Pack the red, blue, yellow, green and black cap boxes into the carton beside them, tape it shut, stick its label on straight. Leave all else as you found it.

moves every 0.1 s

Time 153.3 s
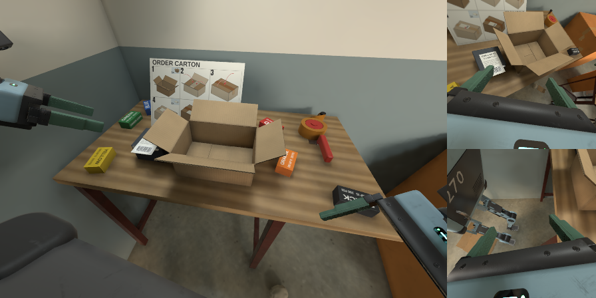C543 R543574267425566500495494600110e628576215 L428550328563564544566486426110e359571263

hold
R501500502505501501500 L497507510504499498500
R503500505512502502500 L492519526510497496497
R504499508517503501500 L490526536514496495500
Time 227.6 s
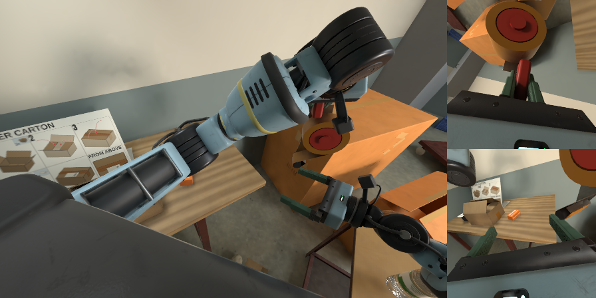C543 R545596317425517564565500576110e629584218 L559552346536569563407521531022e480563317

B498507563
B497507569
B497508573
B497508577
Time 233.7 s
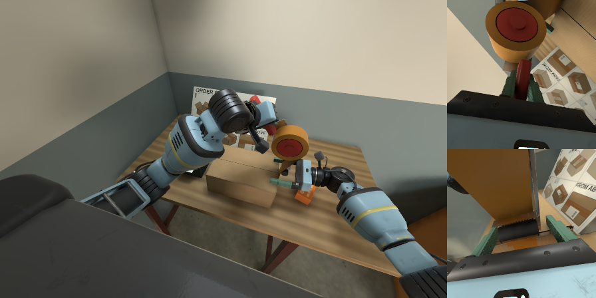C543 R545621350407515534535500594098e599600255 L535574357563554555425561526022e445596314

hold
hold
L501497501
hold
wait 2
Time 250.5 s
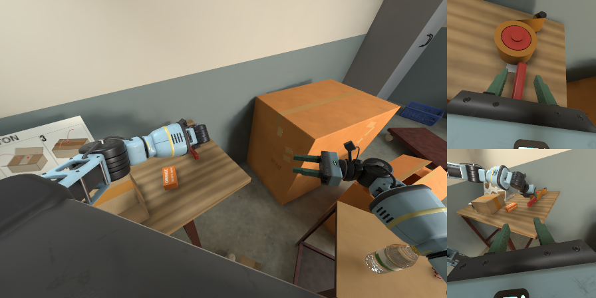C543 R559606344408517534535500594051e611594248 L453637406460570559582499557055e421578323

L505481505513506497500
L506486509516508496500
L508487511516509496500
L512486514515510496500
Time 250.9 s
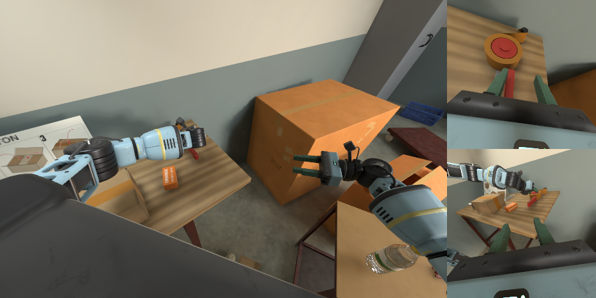C543 R559606344408517534535500594051e611594248 L455630409469559574587486548055e414578321

L515486515515510495500
L517484516514511495500
L520483517513512496495
L524481518513513496500
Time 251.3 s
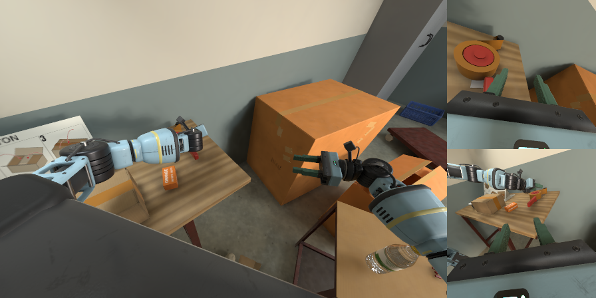C543 R559606344408517534535500594051e611594248 L463622416488541590592470526055e412578321

L528481517512514495492
L530479516511514495500
L532478514510515496497
L534480509510516497500
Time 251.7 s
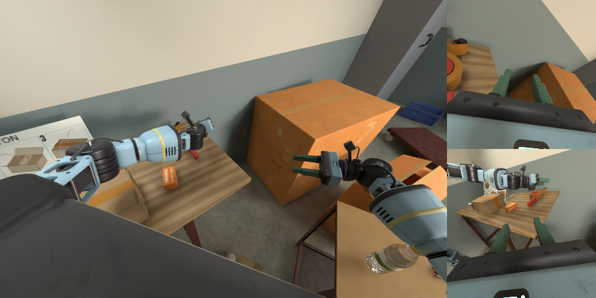C543 R559606344408517534535500594051e611594248 L476613424510525596592461501044e415578322

L534483503509516497496
L534485498508517497500
L535485495507517497496e504500501
L536486492506517498500
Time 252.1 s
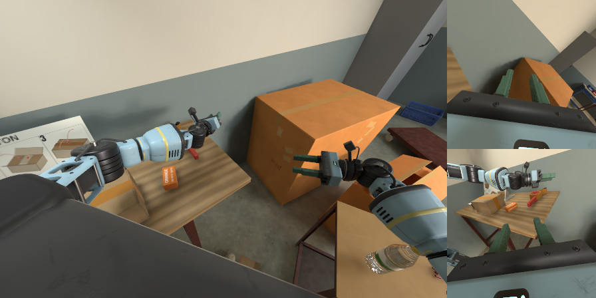C543 R559606344408517534535500594051e611594248 L491606423535512593587458473036e418579322

L537486490506518499497
L537488487505518499500
L539488484504518500496
L540487482503518501500
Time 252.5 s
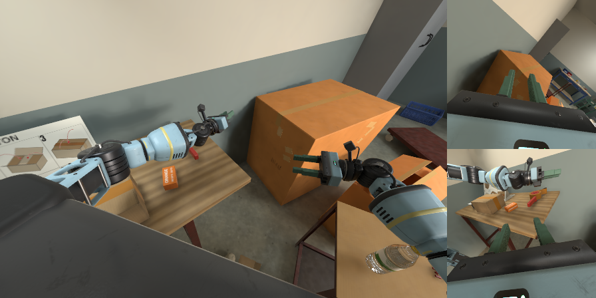C543 R559606344408517534535500594051e611594248 L508600418559505581575460448029e421581322

L540488480502518502496
L540489477502518503500
L539490475502518504495
L540490473501518505500
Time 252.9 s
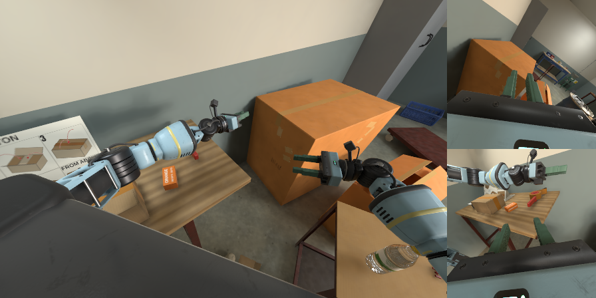C543 R559606344408517534535500594051e611594248 L525596408578506562560465428020e427584321

L541489471501518506496
L541489469501517507500
L540491467500516509495
L540491466500515510500e517477510
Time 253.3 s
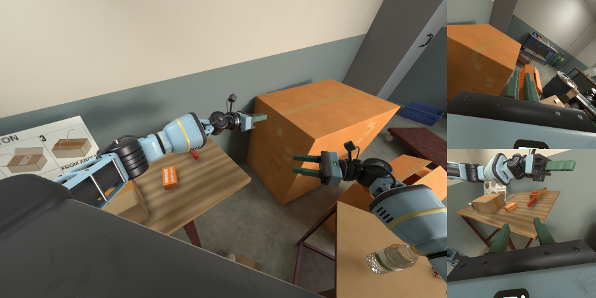C543 R559606344408517534535500594051e611594248 L543591394590515540543472414011e433578325

L539492465500515511497e520476509
L534495465501514513500e519471509
L529495466501512514495
L527497466501510515500
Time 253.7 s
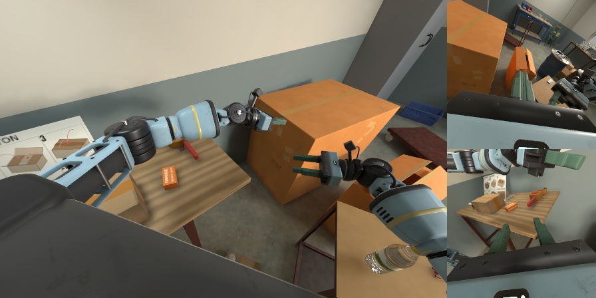C543 R559606344408517534535500594051e611594248 L557589381593529523530479407000e441565328

L526497468502508517500
L528491470504505518500
L530486472505502518500
L533482475505499517500
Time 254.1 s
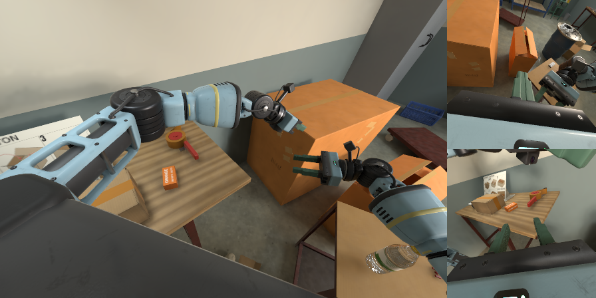C543 R559606344408517534535500594051e611594248 L571585365583554516524491403000e454546329

L532481480505497515500
L520488488504497510500
L507496497
hold
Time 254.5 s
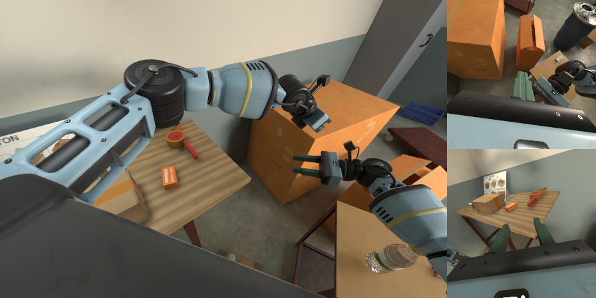C543 R559606344408517534535500594051e611594248 L580580360573565522528501404000e467535324

hold
L500499499
hold
B500500501
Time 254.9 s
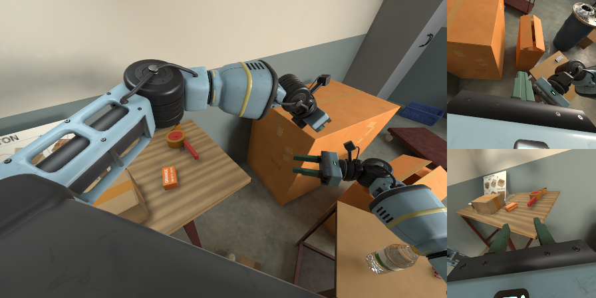C543 R559606344408517534535500594051e611594248 L580580360573564522528500404000e467535324

B499501506
B499502514
B498503521
B497504528
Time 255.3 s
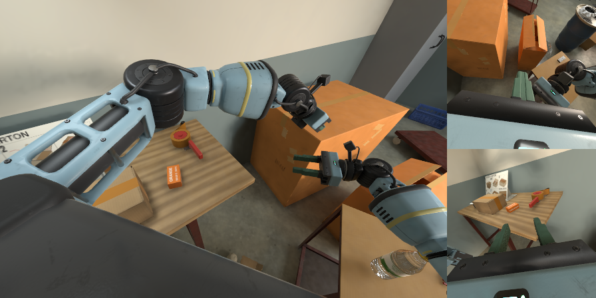C543 R559606344408517534535500594051e611594248 L580580360573564522528500404000e467535324

B496505535
B496506541
B496506547
B495507553
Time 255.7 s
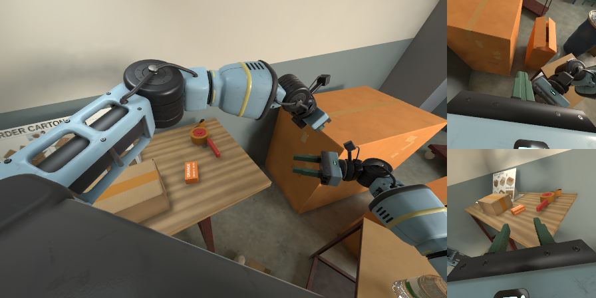C543 R559606344408517534535500594051e611594248 L580580360573564522528500404000e467535324

B494508558
B493509563
B493509568
B493510572
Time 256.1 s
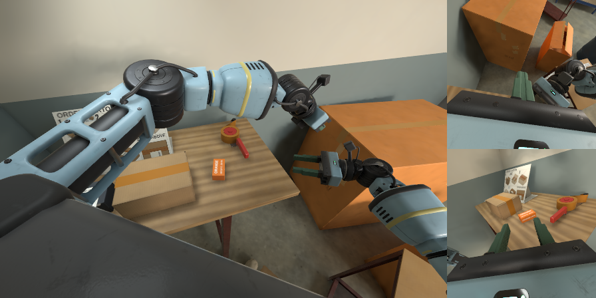C543 R559606344408517534535500594051e611594248 L580580360573564522528500404000e467535324

B492510575
B492511577
B491511581
B491511582
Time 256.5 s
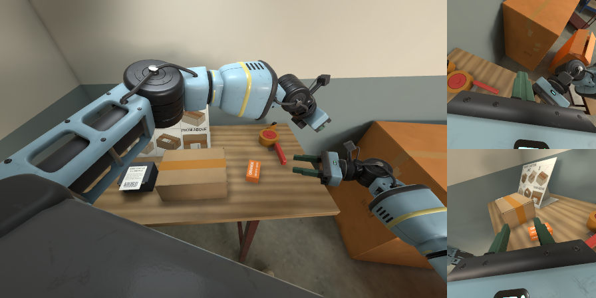C543 R559606344407517534535500594051e609594251 L580580360573564522528500404000e463535323

B491511583
B492511583
B492511583
B491511582
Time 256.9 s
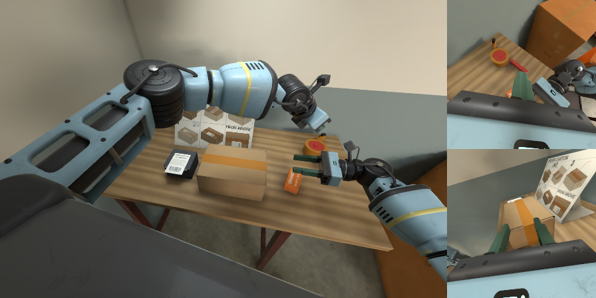C543 R559606344408517534535500594051e611594248 L580580360573564522528500404000e467535324

B491511581
B492511578
B492510575
B492510572
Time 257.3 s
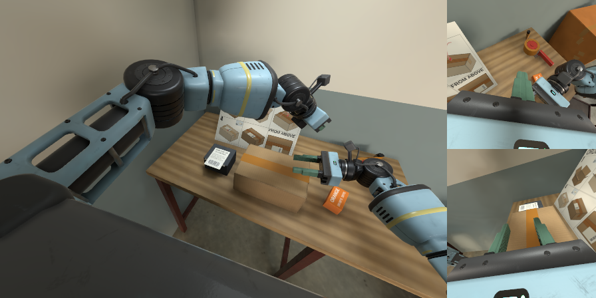C543 R559606344408517534535500594051e610594251 L580580360574564522528500404000e464535323

B493509569
B494509564
B494508559
B495507554
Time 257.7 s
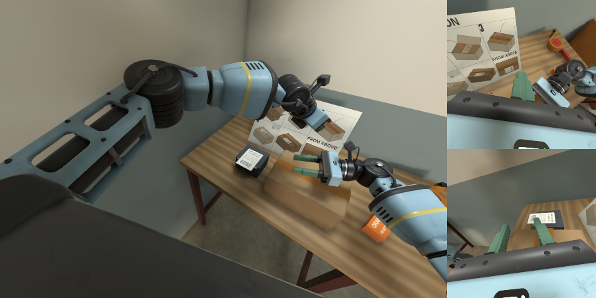C543 R559606344408517534535500594051e611594248 L580580360574564522528500404000e467535324

B495506548
B496506543
B496505536
B497504529
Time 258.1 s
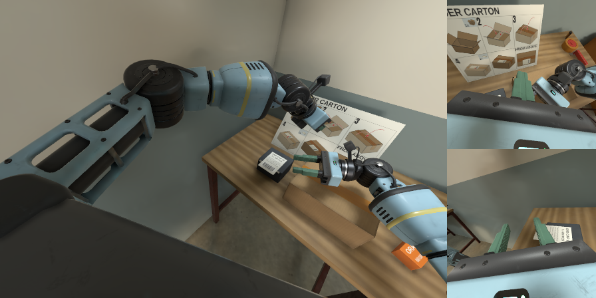C543 R559606344408517534535500594051e611594248 L580580360574564522528500404000e467535324

B498503522
B499502515
B499501507
hold
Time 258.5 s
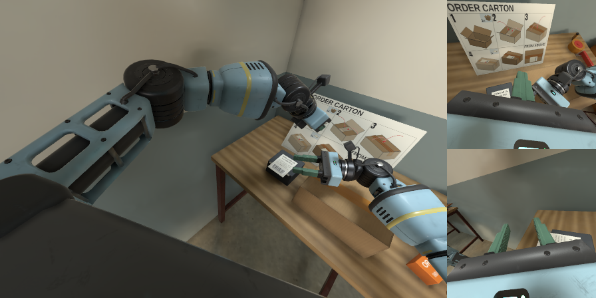C543 R559606344408517534535500594051e611594248 L580580360573564522528500404000e467535324

hold
hold
hold
hold
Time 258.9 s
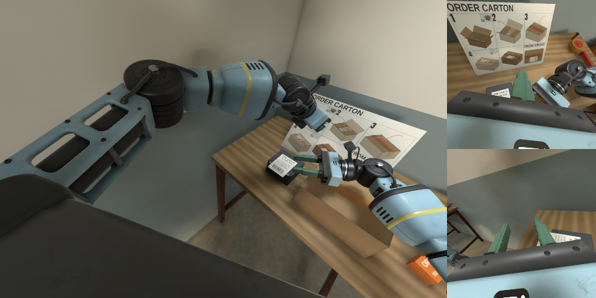C543 R559606344408517534535500594051e611594248 L580580360573564522528500404000e467535324

R499499501497506504500 L494499491498507500500
R499497503493512507500 L489498483496513501500
R500495503492515508500 L485499485496516501500
R501491503493515509500 L486498490497517500500
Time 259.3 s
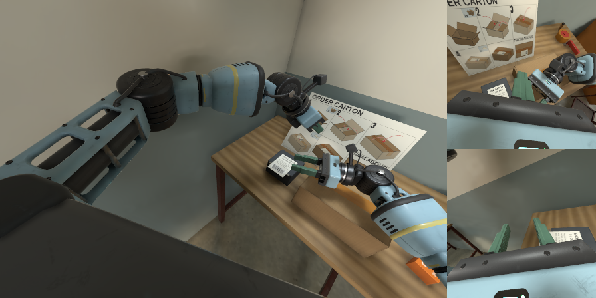C543 R559604345413512549550513586051e613596242 L575579354575565505510496401000e462539326

R502492502494515509500 L486500497498516499500
R503491502494515509500 L486500502500516499500
R502491501495515509500 L486501506501517499500
R501491501495516509500 L487501509502517499500
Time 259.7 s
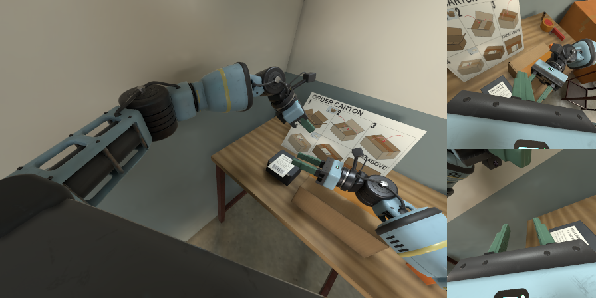C543 R560600346425506566565528571051e616598234 L569579356575564486485496401000e459546328

R501492501495516509500 L487502512502517500500
R501492501496515509500 L488501514503515500500
R500494501496515509500 L493501509502509499500
R499495501496516509500
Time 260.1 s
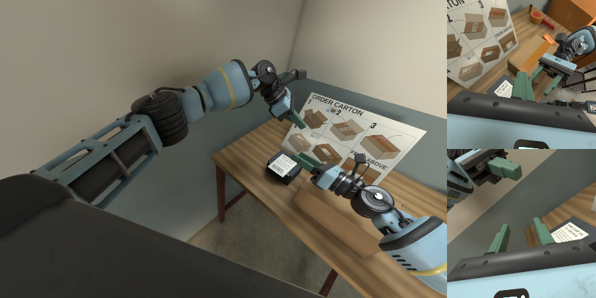C543 R559597346442502582575542552051e619596229 L565579360573564475468500405000e465549326

R499495501497516509500
R499496500498516510503
R498498500498516510500
R497500501497516510500
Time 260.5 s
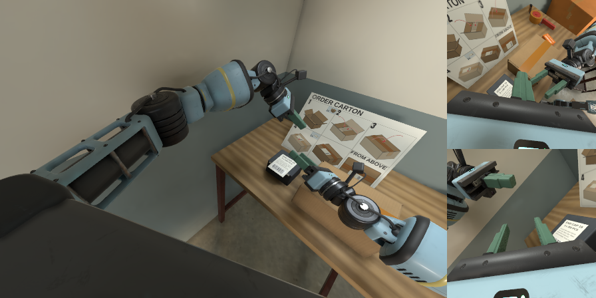C543 R558596346463498593577555531054e624587232 L565579360573564475468500405000e465549326

R497502501497516509500 L499500500
R496503501498515509500
R495504500498515510500
R494504500498516511500
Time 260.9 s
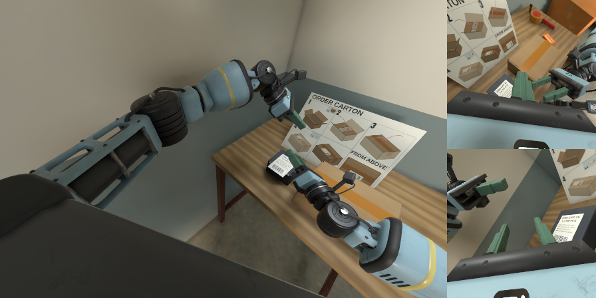C543 R557597346483498599574566514054e620591237 L565579360573564475468500405000e465549326

R494506501498516510500
R493507501499515510500
R493509501499515511500
R493509500499515511500
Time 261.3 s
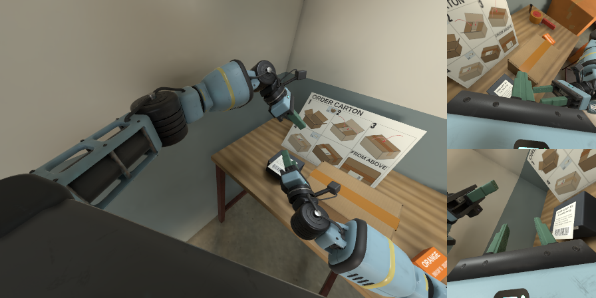C543 R554601347509500600561579494054e609601241 L565579360573564475468500405000e465549326

R493510500499515511500
R493512501499515511503
R493513501499515511500
R492513501500515511500
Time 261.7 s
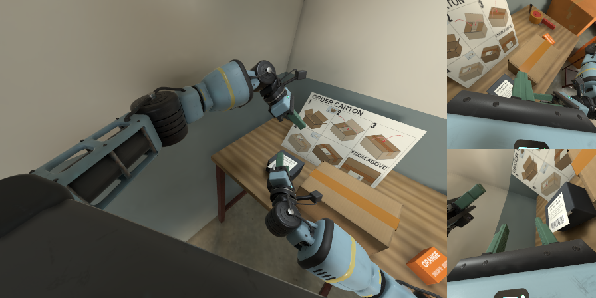C543 R551606347531505595544588481057e594610245 L565579360573564475468500405000e465549326

R492513501500515511500
R493514501499514512500
R494515502499514512500
R494515502500514512500
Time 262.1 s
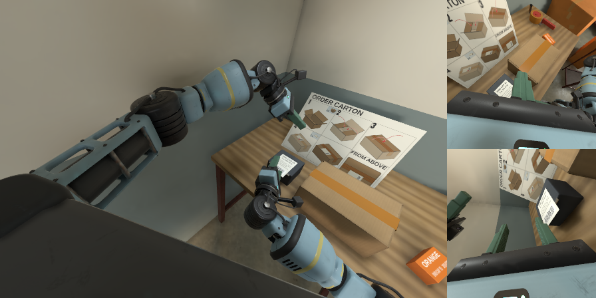C543 R548613348549513586523594473057e579616248 L565579360573564475468500405000e465549326

R494516501500514513500
R495515502499513513500
R496515502499513512500
R496515502499513513500
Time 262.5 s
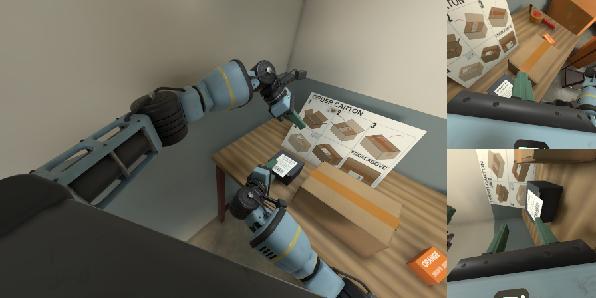C543 R546619349562525574498595470057e564617251 L565579360573564475468500405000e465549326

R497514503499513513500
R499513503499512513500
R501512503500512514500
R502510503500512513500
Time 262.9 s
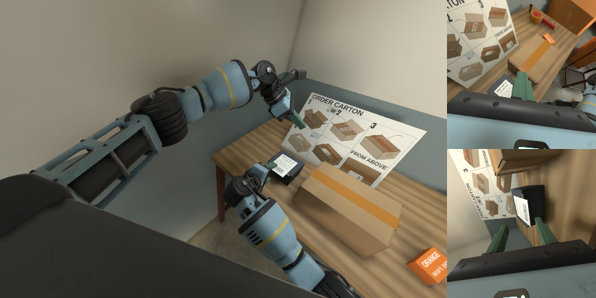C543 R546625350569539562473592472057e554616254 L565579360573564475468500405000e465549326

R502506502499507508500
hold
R500500499500500500500
hold
